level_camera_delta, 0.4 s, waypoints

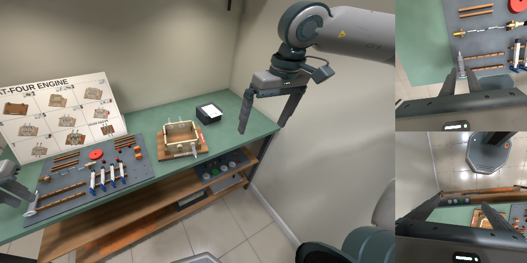R 202 305 351, 0 100 0, -97 0 -23, 128. L -578 506 204, 0 100 0, 90 0 43, 29. Base. Head -13 43. Camera 578, 0 68 73, 100 0 0

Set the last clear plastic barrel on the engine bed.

R500500500 L503532502
